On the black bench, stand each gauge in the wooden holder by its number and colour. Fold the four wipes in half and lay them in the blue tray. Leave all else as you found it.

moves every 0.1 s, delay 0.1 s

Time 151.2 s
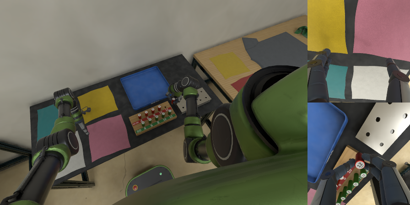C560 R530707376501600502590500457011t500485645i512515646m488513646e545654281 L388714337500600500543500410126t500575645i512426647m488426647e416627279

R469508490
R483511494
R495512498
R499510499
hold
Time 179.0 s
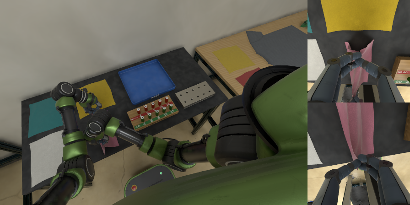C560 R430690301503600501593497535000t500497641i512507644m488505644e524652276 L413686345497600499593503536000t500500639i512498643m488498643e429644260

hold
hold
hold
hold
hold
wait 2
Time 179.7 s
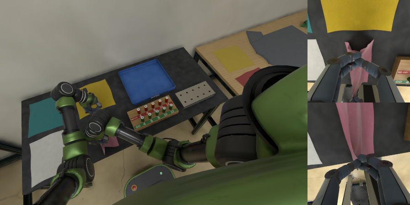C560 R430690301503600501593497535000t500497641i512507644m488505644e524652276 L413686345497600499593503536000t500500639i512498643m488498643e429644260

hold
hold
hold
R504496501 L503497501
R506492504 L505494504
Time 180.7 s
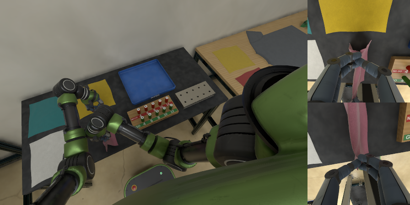C560 R434684304503600501593497535000t500497641i512507644m488505644e525652276 L417683349497600499593503536000t500500639i512498643m488498643e430643263

R516481513 L516483513
R516482513 L517482513
R516483513 L516482513
R514485511 L514485511
R511488508 L511488508
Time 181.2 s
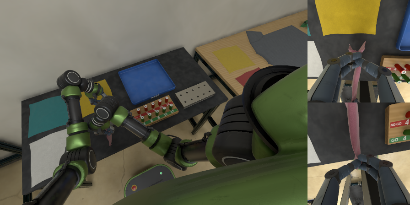C560 R440676310503600501593497535000t500497641i512507644m488505644e526652278 L423676354497600499593503536000t500500639i512498643m488498643e431640268

R506493504 L507493504
hold
hold
R501499499
hold
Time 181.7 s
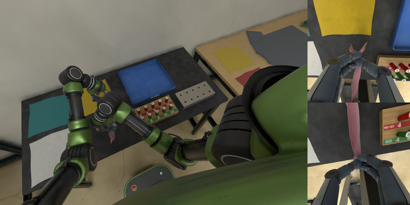C560 R443673312503600501593497535000t500497641i512507644m488505644e526652278 L426673357497600499593503536000t500500639i512498643m488498643e432639270

hold
hold
hold
L501499499
hold
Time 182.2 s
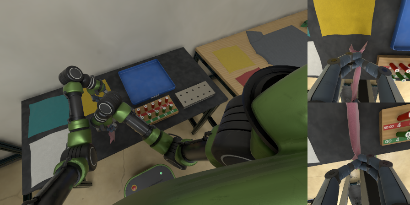C560 R443673312503600501593497535000t500497641i512507644m488505644e526652278 L426673357497600499593503536000t500500639i512498643m488498643e432639270

hold
hold
hold
hold
hold
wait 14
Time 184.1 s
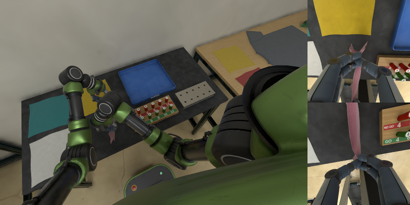C560 R443673312503600501593497535000t500497641i512507644m488505644e526652278 L426673357497600499593503536000t500500639i512498643m488498643e432639270

hold
hold
hold
hold
hold
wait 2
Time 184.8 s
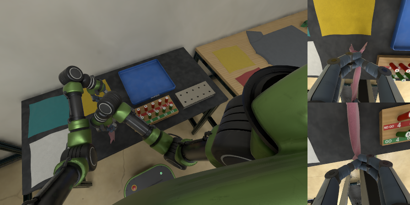C560 R443673312503600501593497535000t500497641i512507644m488505644e526652278 L426673357497600499593503536000t500500639i512498643m488498643e432639270

hold
hold
hold
hold
hold
hold
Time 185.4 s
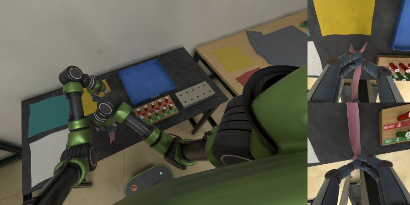C560 R443673312503600501593497535000t500497641i512507644m488505644e526652278 L426673357497600499593503536000t500500639i512498643m488498643e432639270

hold
hold
hold
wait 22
B505498500
B513493500
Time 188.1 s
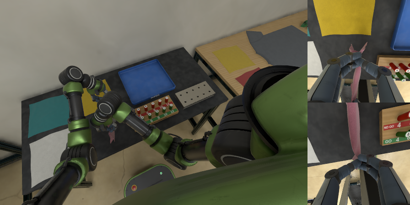C560 R443673312503600501593497535000t500497641i512507644m488505644e526652278 L426673357497600499593503536000t500500639i512498643m488498643e432639270

B524488500
B533483500
B541479499
B548475499
B553473500
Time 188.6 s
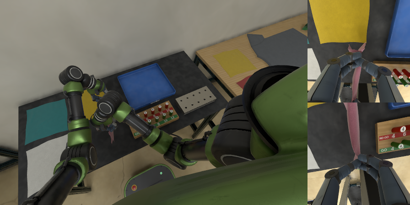C560 R443673313503600501593497535000t500497641i512507644m488505644e526652280 L426673358497600499593503536000t500499639i512498643m488498643e432639272

B555471500
B555471499
B554472499
R501499498 B552474500
B547476500
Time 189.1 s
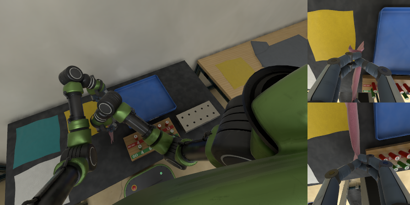C560 R443673312503600501593497535000t500497641i512507644m488505644e526652278 L426673357497600499593503536000t500499639i512498643m488498643e432639270

B540479499
B532483499
B523488500
B514493500
hold
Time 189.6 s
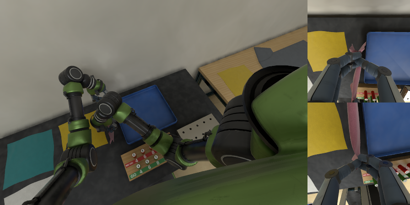C560 R443673311503600500593497535000t500497641i512507644m488505644e526652276 L426673356497600498593503536000t500499639i512498643m488498643e432639268

hold
hold
hold
hold
hold
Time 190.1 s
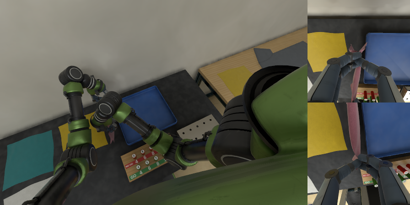C560 R443673313503600501593497535000t500497641i512507644m488505644e526652279 L426673357497600499593503536000t500499639i512498643m488498643e432639271

hold
hold
hold
hold
hold
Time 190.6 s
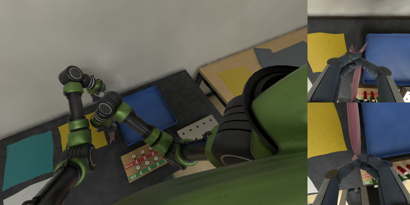C560 R443673312503600501593497535000t500497641i512507644m488505644e526652278 L426673357497600499593503536000t500499639i512498643m488498643e432639270

hold
hold
hold
hold
hold
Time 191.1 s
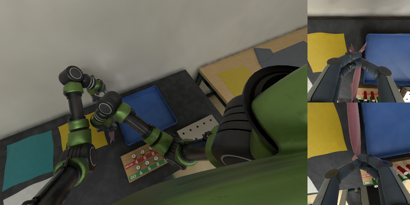C560 R443673312503600501593497535000t500497641i512507644m488505644e526652278 L426673357497600499593503536000t500499639i512498643m488498643e432639270

hold
hold
hold
hold
hold
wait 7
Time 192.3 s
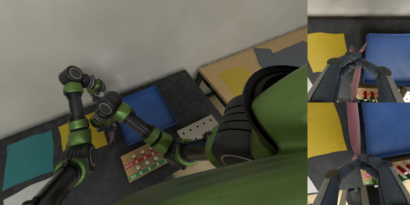C560 R443673312503600501593497535000t500497641i512507644m488505644e526652278 L426673357497600499593503536000t500499639i512498643m488498643e432639270

hold
hold
hold
hold
hold
hold
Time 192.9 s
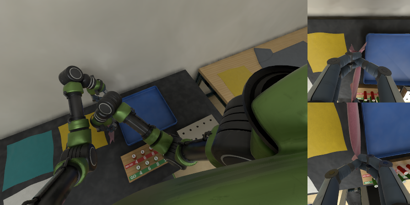C560 R443673312503600501593497535000t500497641i512507644m488505644e526652278 L426673357497600499593503536000t500499639i512498643m488498643e432639270

hold
hold
hold
hold
hold
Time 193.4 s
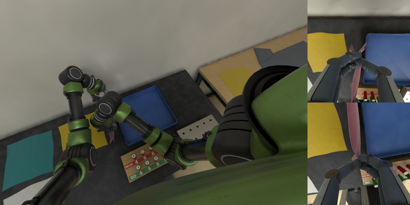C560 R443673312503600501593497535000t500497641i512507644m488505644e526652278 L426673357497600499593503536000t500499639i512498643m488498643e432639270

hold
hold
hold
hold
hold
